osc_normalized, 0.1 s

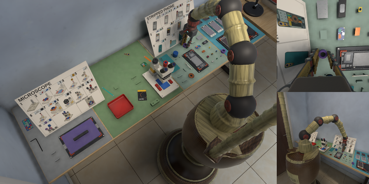R 558 -425 825, 0 0 -100, -98 19 0, 32. Base. Camera 119 619 2092, 29 -35 -89, -73 -68 3

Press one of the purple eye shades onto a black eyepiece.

[0.000, 0.000, 0.000, 0.000, 0.000, 0.000, 1.00, 0.000, 0.000, 0.000]
